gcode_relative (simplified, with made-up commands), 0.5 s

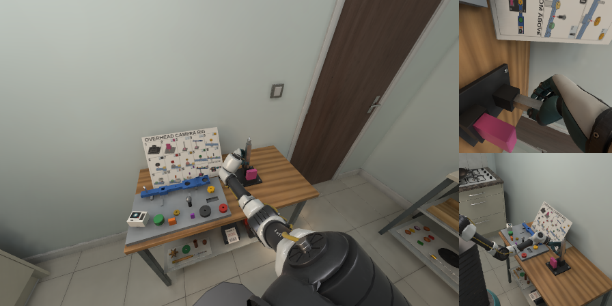R 532 -603 111, -19 -80 -57, 98 -20 -4, 20, tips 15 28 124, 21 63 125, 4 62 126, -12 60 121, -28 59 109. Base. Head -41 36. Camera 73 -62 710, 59 -53 -61, -66 -75 2

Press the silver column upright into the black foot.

G91 G1 X-0.2 Y0.2 Z-12.1 A0.0 B0.0 C0.0 S5.0
